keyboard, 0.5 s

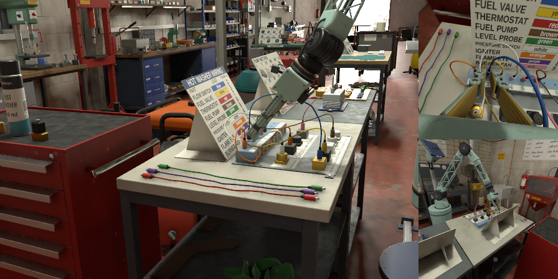R 139 358 1321, -56 79 26, 41 0 91, 14. Base. Camera 1315, -1 28 96, 100 3 0

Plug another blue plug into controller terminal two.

> f15 x14
